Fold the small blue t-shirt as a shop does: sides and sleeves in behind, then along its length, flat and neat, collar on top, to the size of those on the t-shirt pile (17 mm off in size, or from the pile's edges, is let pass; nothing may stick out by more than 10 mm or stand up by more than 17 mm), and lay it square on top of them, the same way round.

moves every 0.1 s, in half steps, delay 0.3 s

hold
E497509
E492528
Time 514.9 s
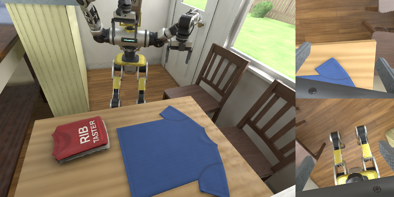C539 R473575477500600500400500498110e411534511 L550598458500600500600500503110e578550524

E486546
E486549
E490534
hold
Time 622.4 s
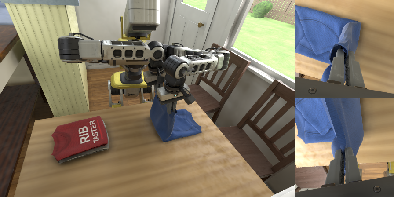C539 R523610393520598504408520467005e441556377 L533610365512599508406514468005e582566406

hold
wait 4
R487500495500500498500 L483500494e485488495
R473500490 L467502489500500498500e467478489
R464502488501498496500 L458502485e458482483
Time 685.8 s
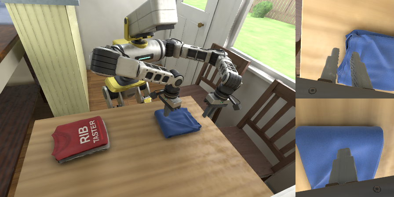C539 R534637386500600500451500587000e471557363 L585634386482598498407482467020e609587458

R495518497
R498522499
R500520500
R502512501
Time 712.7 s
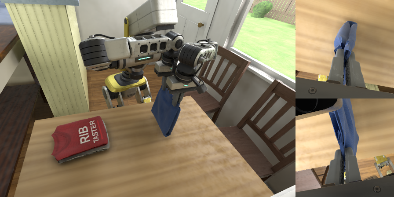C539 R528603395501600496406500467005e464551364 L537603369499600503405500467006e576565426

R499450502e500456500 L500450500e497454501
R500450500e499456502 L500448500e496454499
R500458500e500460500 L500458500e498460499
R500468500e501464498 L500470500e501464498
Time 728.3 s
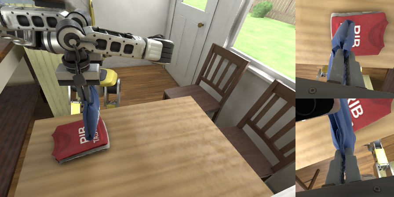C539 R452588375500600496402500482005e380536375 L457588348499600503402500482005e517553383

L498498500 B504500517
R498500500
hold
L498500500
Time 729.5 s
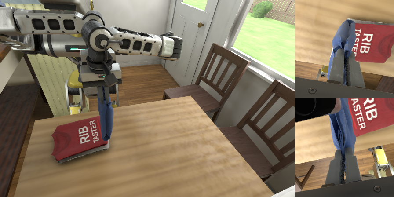C539 R462588375501600496405500469005e390536366 L470588350499600503405500470005e525552391

hold
hold
hold
hold
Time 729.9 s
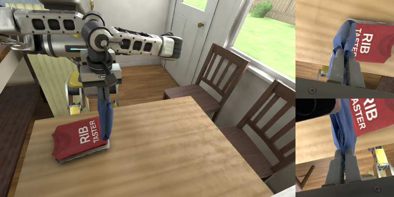C539 R462588375501600496405500469005e390536366 L470588350499600503405500470005e525552391

hold
hold
hold
hold
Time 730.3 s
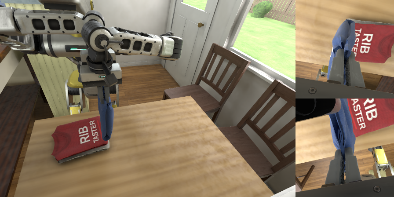C539 R462588375501600496405500469005e390536366 L470588350499600503405500470005e525552391

hold
hold
hold
hold
hold
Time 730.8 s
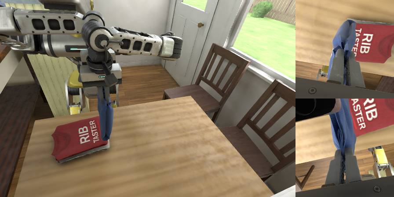C539 R462588375501600496405500469005e390536366 L470588350499600503405500470005e525552391

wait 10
R500504502500498498500 L500504500500498498500
R498510502501498496500 L500510502501498496500e498490502
R496512501503496494500 L499514504503496494500e497486504
R495514503503496494500 L499512504503496494500e496488501
R497516506503496492500 L499516506503496494500e494492499
R497518506503496492500 L499518506503496492500e494498497
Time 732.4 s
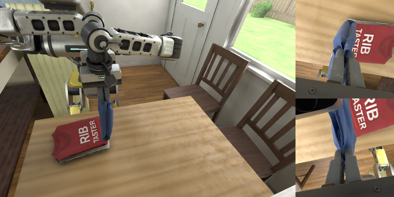C539 R462589376502600497405501469005e389537365 L470589350500600503405501469005e525552391

R495516503503494492500 L499518506501494492500
R495518503503494492500 L499518506501494492500
R495518505503496492500 L499518506503496492500
R495518505503496492500 L499518504503496492500
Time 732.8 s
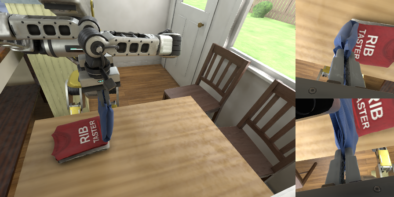C539 R461592377507600499406507466005e386539363 L470592351505600506406507467005e523550391

R497516504503496492500 L501516504503496492500
R497514504501496494500 L501514504503496492500e492494497
R497512504501496494500 L499514504503496494500e492484501
R498510502503496494500 L499510504501496496500e492484501
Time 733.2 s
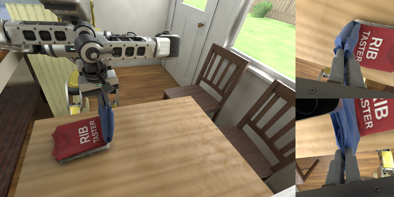C539 R460596377513599502408513463005e382542360 L470596352510599508408512464005e522551390

R498506500 L500506502500498498500
hold
L500500500
hold
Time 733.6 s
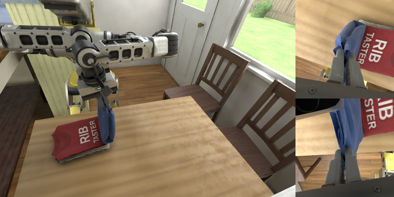C539 R459599378517598504410517461005e380545359 L470599353514598510409517462005e521549390

hold
R500506500501500496500 L500504500501500496500
R500510500501500494500 L500510500503500494500
R498512500503498492500 L498512500503500492500
R498512500503498492500 L500512500503500492500
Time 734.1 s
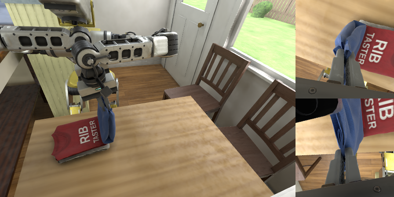C539 R459599378517598504410517461005e379545359 L470599353514598510409517462005e520549389

R500512500503500492500 L500512500503500492500
R498512500503500492500 L498512500503500492500
R489510496503500492500 L489510494504500491500
R477508490504500491500 L477508490504500491500e462488483
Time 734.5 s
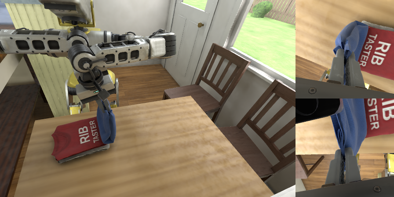C539 R459601378522597506411522461005e377548357 L470601353519597512410522462005e518549388

R470504487504500491500 L470506487504500491500e452476485
R466504486503498492500 L466502486501500492500e448480483
R466504486503498492500 L466502486501500494500
R468504486503500494500 L466504486501500494500
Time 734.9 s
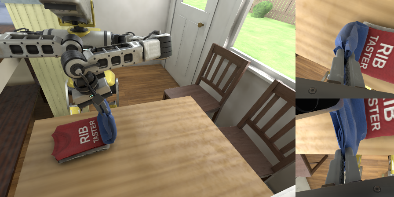C539 R457604377528596508412528462005e371551356 L467604352525596515412529463005e513549385

R468506486503500496500 L468506486
R468506486503500496500 L468506486503500496500
R468508486501500496500 L468510486503500496500
R468512486501500496500 L468512486501500494500
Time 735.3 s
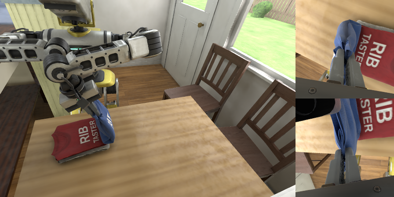C539 R449605374533594510414534462005e360554356 L460604349530594516413534464005e503547381

R468514486503500496500 L468512486501500494500e454496494
R470512487503500494500 L468514486e448490495
R470514488 L470514487501500496500e452498494
R472516489501498496500 L473516489501502494500e459510493
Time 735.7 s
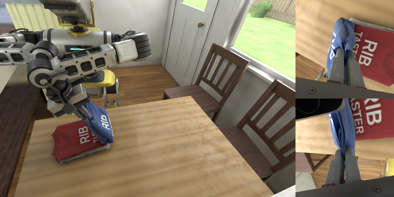C539 R442606371535593511415537462005e351558356 L453606346533593518414537464005e494549378

R474518487503500494500 L475518490503502494500e461516493
R475516490 L475516490503500496500
R485510493 L483510493
hold
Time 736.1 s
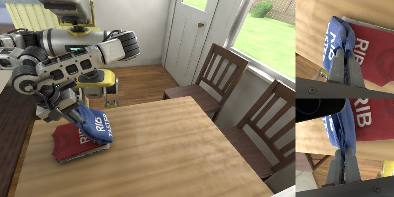C539 R436610368538592513416540463005e343562358 L447610343536591519415540465005e484549376

hold
hold
R500498500500498498500
hold
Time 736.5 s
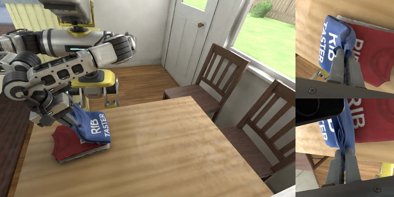C539 R432612367540591514417542463005e339564360 L443612342537591520416542466005e479551375

hold
R498500500 L498500500
R487506496 L489504496
R475510490e476502512 L477510490
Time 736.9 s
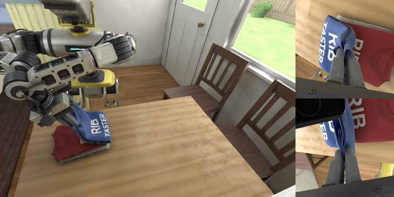C539 R433612367540591514417542463005e339565360 L443612342537591519416542466005e479551375

R470512487 L470512487500500498500
R472510489 L470512488
R477514492 L477514492
R483516493 L483516493
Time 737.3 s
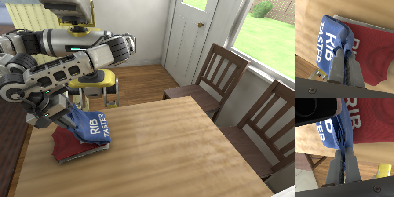C539 R429613365540591514417542463005e336565361 L440613340537591520416542466005e476553375

R485516493 L487516492
R487516494 L487516494
R487516494 L485516495
R487514494 L487514496
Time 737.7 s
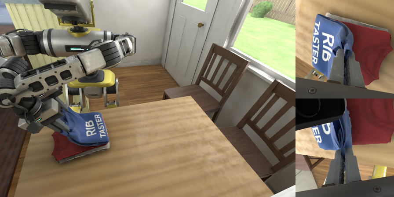C539 R424616363540591514417542463005e331567364 L435616338538590520416542466005e469557374

R490510498 L492510497
hold
R500500500 L500500500
hold
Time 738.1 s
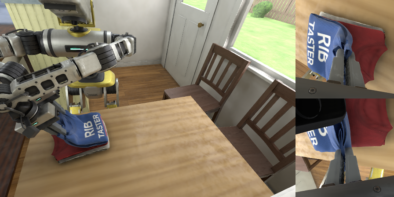C539 R422619362540591514417542463005e329569365 L432619337538590520416542466005e465560374

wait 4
R500502500 L500502500
R496512499 L496512497
R492524499 L492524497
R491530496 L490530498
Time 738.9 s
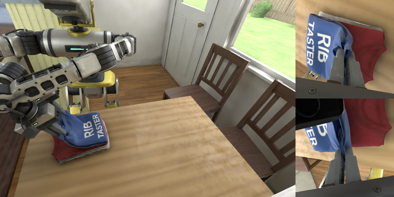C539 R421620362540591514417542463005e328569365 L432620337538591520416542466005e464560374

R492530497 L490530498
R492528497 L492528497
R492528499 L492528497
R492526499 L494528499
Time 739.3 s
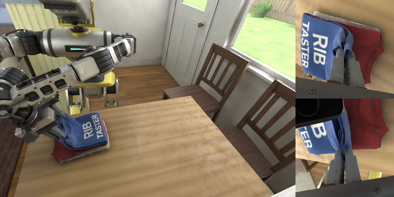C539 R420625362540591514417542463005e327571366 L431625337538590520416542466005e462563374

R494526499 L494526499e487510504
R496522499500500502500 L496520499500500502500
R496516497497500504500 L496516499497500504500
R498514500497500504500 L498516498497500504500
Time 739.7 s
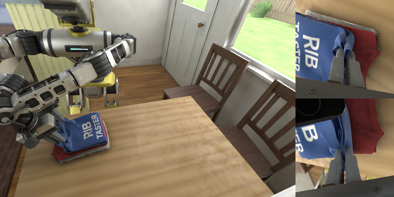C539 R418630361540591514417542463005e326574367 L429631336538590520416543466005e460568375

R498514500 L498514498499500504500
R500510500500500502500 L498508500
R500504500
hold
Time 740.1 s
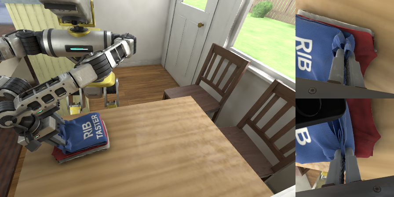C539 R418634361538592513416540462005e326576366 L428634336536592519415540465005e460569374

hold
R498500500500500502510 L500502500498500502510
R498500500497500504507e505492497 L498502500497500504506
R498502500497500504500e505490497 L498500498499500504500
R498502498499500504512 L498500498499500504506
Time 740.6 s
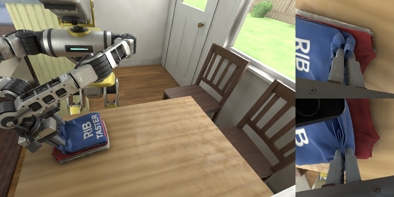C539 R418635361537592513416539462005e327576366 L428635336535592519415539465005e460569374

R498502498499500504500 L498502500497500504500
R496502499497500504500 L496502499497500506500
R492502499497500508500 L492502497497500508500
R489502496496502509500 L491502494496498509500
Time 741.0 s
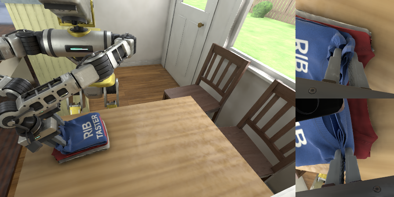C539 R417635360534593511415536462016e328574365 L428635336532593517414536465017e462569374

R489502494496502511500 L489504494496498511500
R489502494494500511503 L487504496496500511503
R489504494494500511500 L487504496496500511500
R489504496496500511497 L489502494494500511500
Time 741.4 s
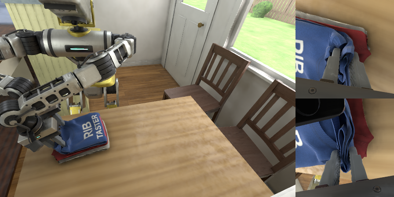C539 R416636360529595509413531462017e329573365 L426636335527595515412531464017e464568373

R487502494496500511500 L489502494494500511497
R485502493496500511500 L487502496496500511500
R485504493496500511500 L485504493496498511500
R487504494496500509500 L485504493496498509500
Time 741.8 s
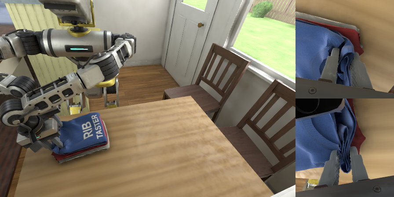C539 R413637359521598505411522461017e330572364 L424636334519597512410522462020e467568373

R487502494494500509500 L485504493496500509500
R485502493494502509503 L485502495496500509500
R483502495496502509500 L485502493496500509503
R483502493497500508497 L483502493497500508500
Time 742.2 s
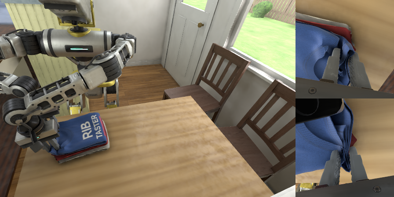C539 R410637357514599502409513460017e332571363 L421637333511599509409514461017e469568373

R481502493497500508500 L481502491497500508500
R481502493497500508500 L481502493497500508497
R481502493497500508500 L481502493497500508500
R483500493499500508500 L481500493497500508500e492498501
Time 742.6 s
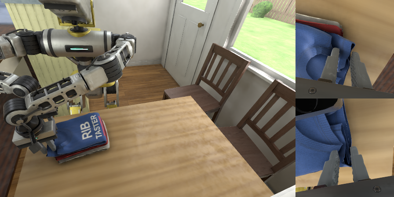C539 R407638356507600499408506461018e332570363 L417638331505600506408507461020e470569372

R487490494499500506500 L487490494497500506500
R491480494497500504500 L491480494497500506500
R492474497497500504503 L492474497
R494472497497500506500 L494472499499500504503
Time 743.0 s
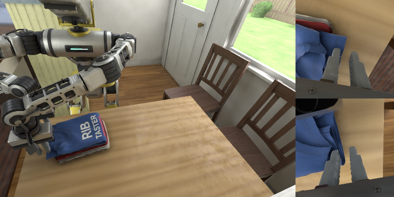C539 R403638354502600497408500461017e331569363 L413638330499600504408501461017e468570373

R500466500e508472499 L500466500497500504500
R506458503499500504500e511470498 L506458501497498506500
R508454503499500506500 L508454503
R508458503 L508458503499500504500
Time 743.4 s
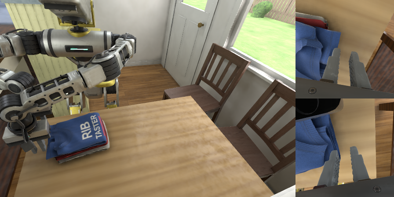C539 R401633353498600495408497461020e331567364 L411633329496600502408497461020e469567373

R506474503 L506474503
hold
hold
hold
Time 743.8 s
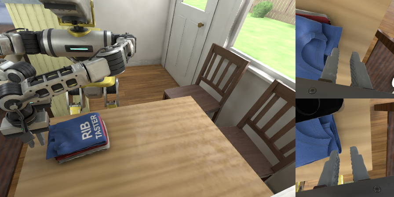C539 R402624354495600494408493461020e333561363 L413624329493600501408494460020e474562373

R504506501500502498500 L506504501500500498503
R508510503501502494504 L512508502503500494507
R511514506503502492500 L518510501503498492500
R513516506504502491504 L520512502504498491505
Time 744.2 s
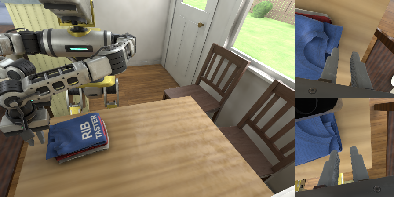C539 R403623354495600494408494461020e334560363 L413623329492600501408493460021e474561373

R515518507504504491500 L524514502504500489500
R517518507504504489503 L524514502506500489506e492500501
R517518509504502489500 L524514502506498489500
R515518509504502489504 L524514504504498489505
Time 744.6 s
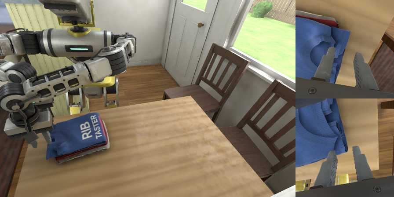C539 R405626356501600497407500463027e333563363 L417625330499600503409500460032e474562373

R515518507504504489500 L522514504504498489500
R515518507504504489500 L520512502504498491503
R511514506504502491500 L518510501503500492500
R509512506503502492500 L516510503503500492500
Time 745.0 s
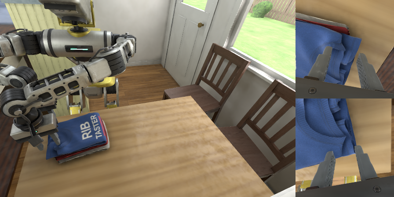C539 R408630357509600500407509465034e332566363 L422628330507600507409509459043e473562373

L510506502
hold
R500500500
hold
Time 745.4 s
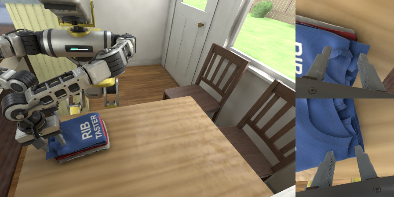C539 R411633358516599502407516467034e331569363 L426630331513599510410516459046e472564373

hold
R500508500 L500508500
R502514500 L500518500500500500497
R502518500 L502522498
R500518500 L502522498
R500518500 L502522500
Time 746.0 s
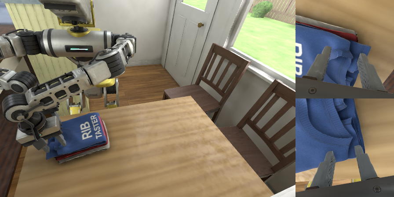C539 R411634358516599502407515467034e331569363 L426631331513599510410516459046e472564373

R500518500 L500520500
R500514500 L500516498
R500510500 L500512500
R500508500 L500510500
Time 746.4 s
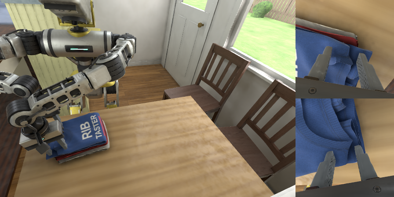C539 R411638358516599502407515467034e331571363 L426636331513599510410516459043e472567372

R500510500 L500510500
R500510500 L500510500
R500510500 L500508500
hold
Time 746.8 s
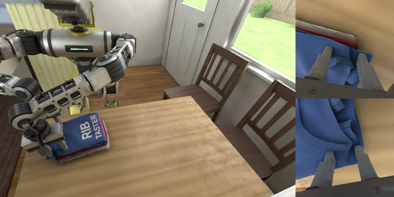C539 R411640358516599502407515467034e332573363 L426639331513599510410516458043e472569372

hold
hold
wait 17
R500510500
hold
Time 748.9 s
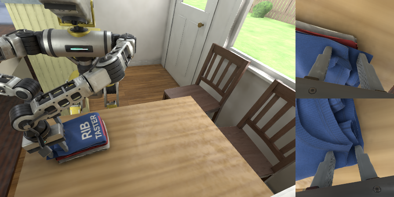C539 R411640358516599501407515467034e332573363 L426640331513599509410515458043e472570372

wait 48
R502508500500500500496 L502502500500500500495
R504506503500500500490 L506502501500500500490
R506504503 L508500501
R506502503502500498496 L508500501500500500492e504492499
R508502503 L506500503
R506504503500500498495 L504500503500500500495
R506502503 L506500503
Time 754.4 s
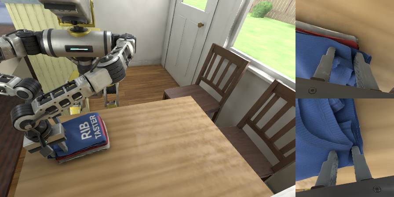C539 R412640359515599501407515467025e332573362 L427640331513599509410515458033e473569372

R506502503500500500496 L506500503502500500495
R508502503 L508500503
R506502501502498500496 L508500501500500500494
R506502501e505492497 L506500501
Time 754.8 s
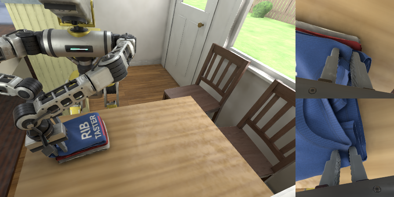C539 R413640359516599501407516467017e333573362 L428640332512599509410515458020e475568372

R506502503500500500497e505494497 L506500503500500500497
L506500503
R504502503500500500503 L506500501
hold
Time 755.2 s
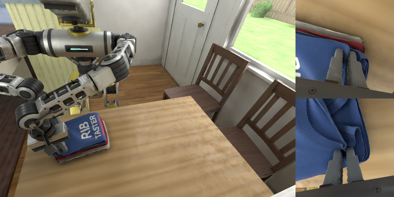C539 R414640359516599502407516467009e334572361 L430639332512599510410515459009e476568372

hold
hold
L502502500
hold
